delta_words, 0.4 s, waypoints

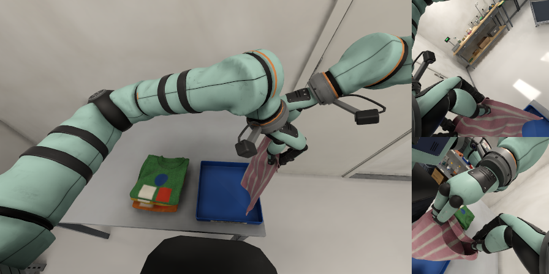R 158 282 261, -11 99 2, -98 -11 16, 0, tips 13 33 105, 17 44 106, 3 40 106. L 152 292 176, 0 100 0, -100 0 6, 0, tips 13 -30 106, 17 -44 106, 4 -41 106. Base. Camera 596, -1 77 64, 100 1 0

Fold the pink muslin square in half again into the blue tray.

R right 37 up 7 away 3t501510497i499492497m501495497 L right 37 away 3t502481493i500511496m500506496 B500500500
